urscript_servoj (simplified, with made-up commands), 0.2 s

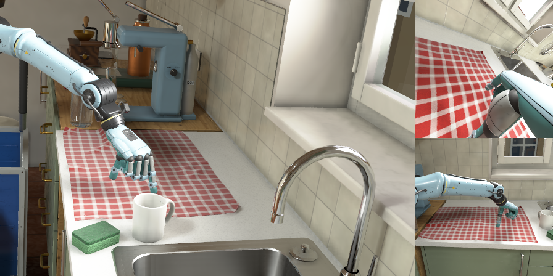R joints -43 13 23 69 2 37 -3, 805 567 30, 0 0 -100, 71 71 0, 83, tips 18 -13 147, 18 123 148, 8 52 88, -12 48 79, -25 47 71. Camera 2249 284 711, -89 30 -34, 28 95 11
servoj([-0.7573, 0.2306, 0.4018, 1.2108, 0.0344, 0.6466, -0.0458])
rq_move(70)
set_thumb([0.018, -0.013, 0.147])
set_index([0.018, 0.123, 0.148])
set_middle([0.008, 0.052, 0.088])
set_ring([-0.012, 0.048, 0.079])
set_little([-0.025, 0.047, 0.071])

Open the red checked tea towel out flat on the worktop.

servoj([-0.7555, 0.2271, 0.4197, 1.2299, 0.0376, 0.6120, -0.0503])
rq_move(71)
set_index([0.018, 0.124, 0.148])
set_middle([0.008, 0.051, 0.088])
